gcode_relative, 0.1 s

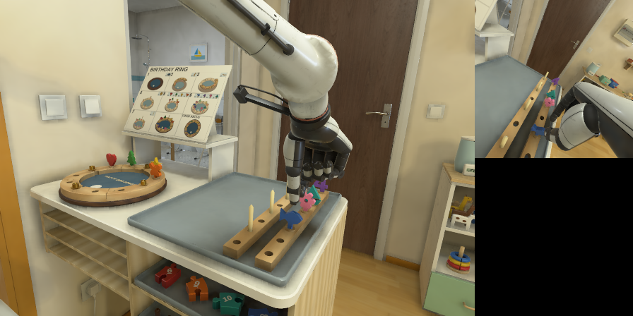R 603 -220 118, 8 10 -99, 100 -6 7, 4, tips 22 48 177, 22 85 178, 9 62 105, -14 57 94, -30 55 85. Base. Camera 53 -385 326, 84 49 -24, 51 -86 4

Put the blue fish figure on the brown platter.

G91 G1 X0.0 Y5.2 Z-8.1 A0.0 B0.0 C0.0 S4.0
